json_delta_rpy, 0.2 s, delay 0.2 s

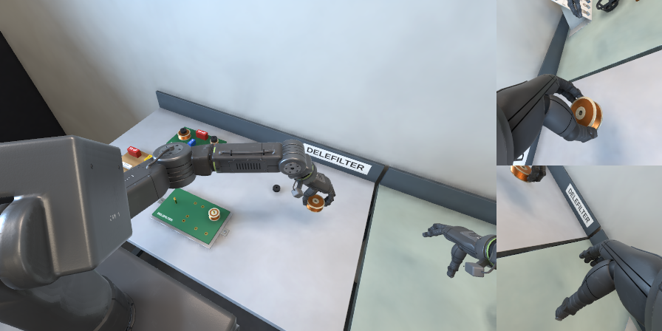R 525 -475 152, 0 0 -100, 86 50 0, 81, tips 13 -10 103, 18 89 104, 3 90 105, -11 90 102, -24 88 86. L 556 -166 118, 0 0 -100, -50 86 0, 46, tips 13 -7 105, 20 -66 105, 5 -66 105, -8 -35 47, -18 -35 43. Base. Camera 64 -177 731, 62 30 -72, 46 -89 2

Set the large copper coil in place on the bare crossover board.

{"right": {"position": {"x": -1.3, "y": 2.5, "z": 2.0}}, "left": {"position": {"x": -1.3, "y": 2.5, "z": 1.2}, "rotation": {"roll": -0.2, "pitch": -0.1, "yaw": 0.0}, "grip": 0.39}, "base": {"forward": -20.9, "left": 38.6, "turn_left": 0.0}}
